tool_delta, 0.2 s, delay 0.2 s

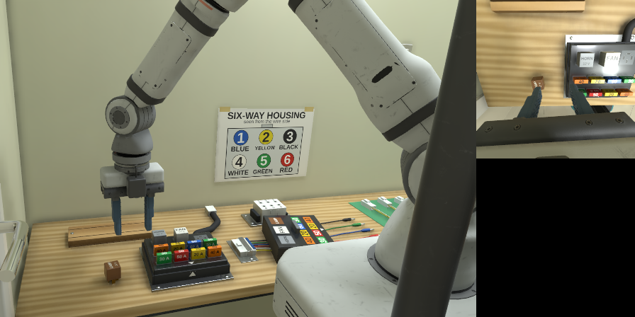R -180 380 732, 1 100 0, 90 -1 43, 48. Base. Camera 488, 2 30 95, 100 -7 0

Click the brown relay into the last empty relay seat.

R486457540500500495500 B500500500
